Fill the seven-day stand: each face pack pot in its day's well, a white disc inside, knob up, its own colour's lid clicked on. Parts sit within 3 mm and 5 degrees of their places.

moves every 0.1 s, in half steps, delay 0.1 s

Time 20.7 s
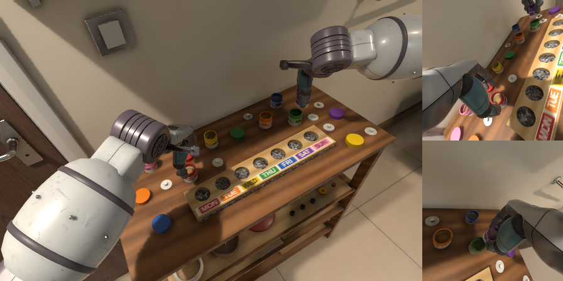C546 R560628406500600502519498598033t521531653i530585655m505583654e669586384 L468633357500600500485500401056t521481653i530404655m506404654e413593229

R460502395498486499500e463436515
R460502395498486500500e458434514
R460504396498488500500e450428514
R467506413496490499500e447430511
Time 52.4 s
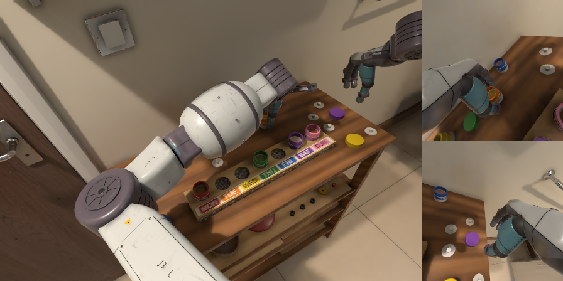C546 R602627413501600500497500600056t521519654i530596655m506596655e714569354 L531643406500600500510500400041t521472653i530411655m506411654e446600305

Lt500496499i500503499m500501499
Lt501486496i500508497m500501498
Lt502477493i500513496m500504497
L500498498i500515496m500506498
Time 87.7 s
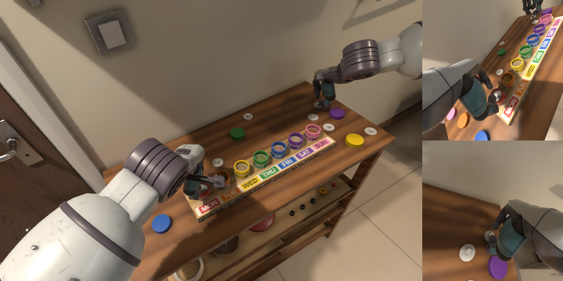C546 R584648426500600500497500600007t524539633i526578635m508554593e694571371 L477632339500600501493501400007t524461633i526422636m509446592e413588216

R498512500t500505500i501495500e497502503 L524502566500510500500
R500512500 L531524583498514500500
Rt499504500i500495500 L533528595500516500500
Rt500503500i500495500 L535534592500518500500
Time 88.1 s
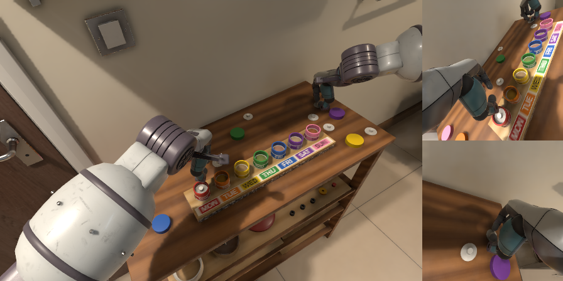C546 R583650427500600500498500600000t524543633i527573635m508554593e694572371 L482635355500600499484499401007t524461633i526422636m509446593e413592235

Rt500503500i500495500 L532532579502516501500
Rt500499500i500498500 L523530560502510501500e512514557
Rt500501499i500499499 L513528536
R500500500t500502498i500498498m500500497 L504522517502502500500
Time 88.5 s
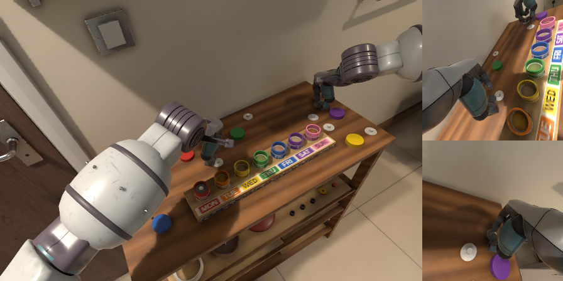C546 R583650427500600500497500600000t524544634i527570636m508554593e694571371 L487641368500600500476499403007t524461633i526422636m509446593e415596249

R500498500m500499496 L501518506
R500494500t501504499i501496499m500500496 L499510502
R499488496t501504498m500500496 L500506500
R496482491t501505498i501495498m500500496
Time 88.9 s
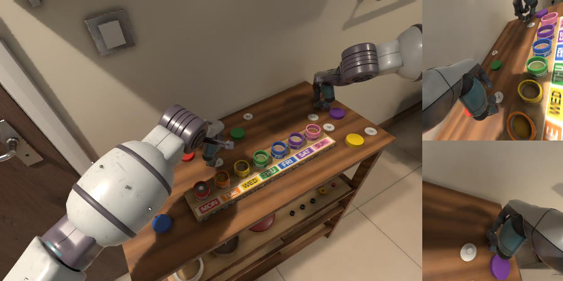C546 R583649426500600500498500600000t524544633i527570636m508554588e694571371 L488643369500600500476500403007t524461633i526422636m509446593e416597249

R488472476t501506498i501494497m500500496
R480466460m500500496
R469462433m500500496
R459462415i501495497m500500496
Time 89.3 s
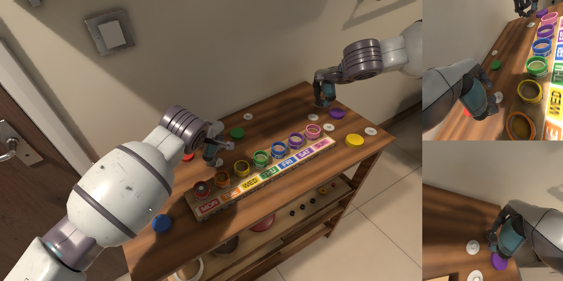C546 R580642418500600500498500600000t524545634i527570636m509554583e693569371 L488643369500600500476500403007t524461633i526422636m509446593e416597249

R454462404t500506497i501494497m500501497
R454462402e460472522 Le500498500
R454462402m500501498e452468524
R454464404t501506497e445468526
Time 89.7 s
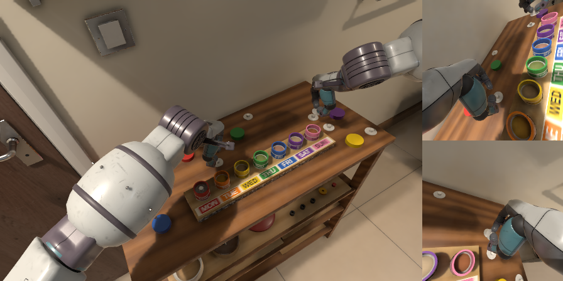C546 R571634398500600501498499600000t524545634i527570636m509555579e686564375 L488643369500600500476500403007t524461633i526422636m509446593e416597249

R459472417e450474524
R468482436e453478520
R479496458
R488508476
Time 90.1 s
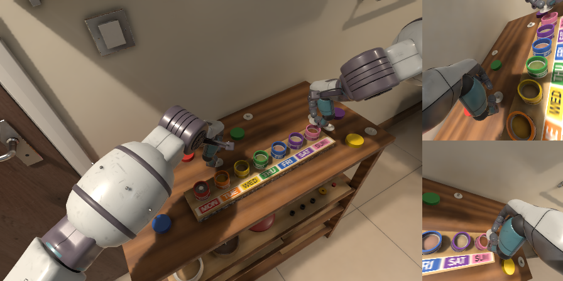C546 R564630384500600501497499600000t524545634i527570636m509555578e677560379 L487643369500600500476500403007t524461633i526422636m509446593e416598249

R496512491t501505497i501495497
R500510498t500503498i500496498m500500501
Ri500497498m500500502
R500502500t500503499m500500503
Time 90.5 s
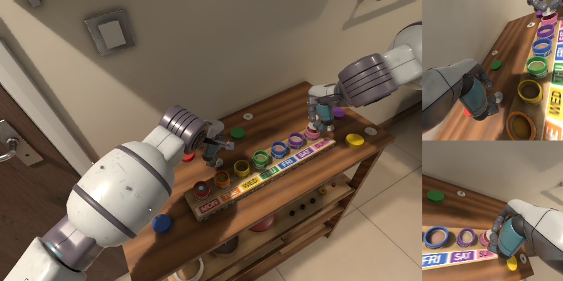C546 R564632383500600500498500600000t524544633i527570636m509555579e676561380 L488643369500600500476500403007t524461633i526422636m509446593e416598249

Rm500500503
Rm500499503
hold
hold
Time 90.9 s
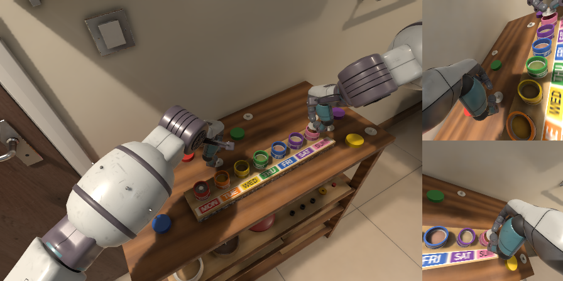C546 R564632383500600500497500600000t524544634i527570635m509554583e676561380 L488643369500600500476500403007t524461633i526422636m509446593e416598249

hold
R500502500
R500506498
R500508498
R500510500
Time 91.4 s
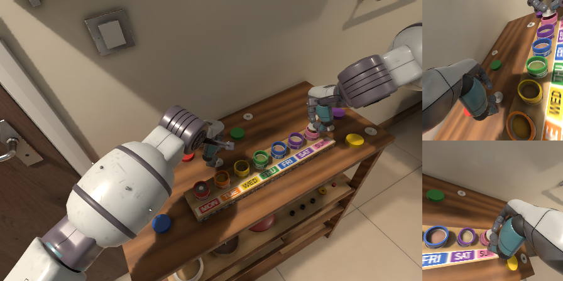C546 R564633383500600500497500600000t524544634i527570635m509554583e675561380 L488643369500600500476500403007t524461633i526422636m509446593e416598249

R500510500
R500510500
R498510500
R498510500
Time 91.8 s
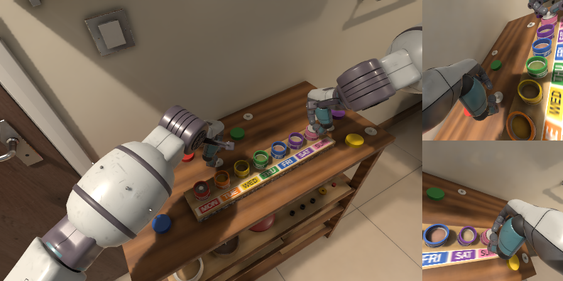C546 R564635383500600500497500600000t524544634i527570635m509554583e675562380 L488643369500600500476500403007t524461633i526422636m509446593e416598249

R500510500
R500508500t500502499i500498499
Rt500501500i500499500
R500500500t500499500i500501500
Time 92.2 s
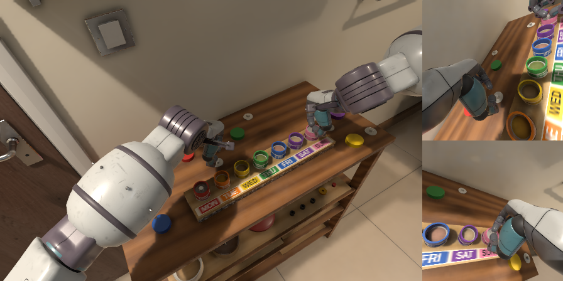C546 R564637383500600500497500600000t524544634i527570635m509554583e675563380 L488643369500600500476500403007t524461633i526422636m509446593e416598249

hold
Rt500498500i500502500
Rt500498500i500502500
Rt500498500i499503500
R500498500 L500504500
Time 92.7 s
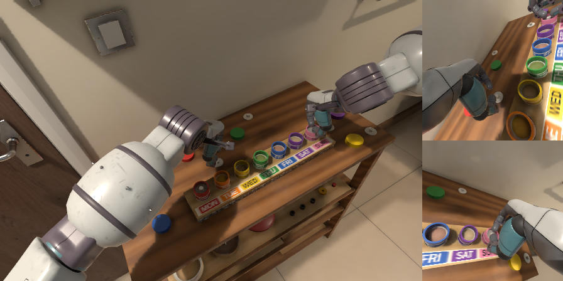C546 R564637383500600500497500600001t524542634i527573635m509554583e675563380 L488643369500600500476500403007t524461633i526422636m509446593e416598249

R500494500t500496500i499505500m500500502 L500510500
R500486500m500500506 L500518500
R500478500t500498500m500500507 L500522500
R504474509m500500506 L500524500
